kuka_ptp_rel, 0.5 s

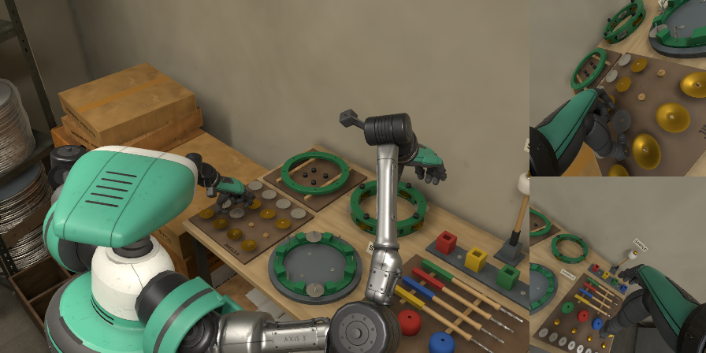R joints 132 59 -75 89 -94 98 -151, 536 -307 417, 0 0 -100, 100 0 0, 96, tips 15 -12 123, 21 106 124, 4 106 125, -13 107 122, -28 104 102. L joints 89 76 -89 115 66 -46 26, 528 267 27, 0 1 -100, -94 35 0, 32, tips 16 -15 108, 16 -79 109, 6 -43 74, -10 -41 66, -22 -40 59. Torso joints 173. Base. Camera -223 -769 1107, 52 61 -60, 73 -68 -6

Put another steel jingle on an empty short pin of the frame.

L: PTP_REL {A1 -1.23, A2 -0.58, A3 -0.45, A4 -0.63, A5 -1.50, A6 1.24, A7 0.76}
L: GRIP(30.9)
L: SET_thumb({thumb_x 0.0, thumb_y -1.0, thumb_z -1.0})
L: SET_index({index_x 0.1, index_y 1.6, index_z -0.5})
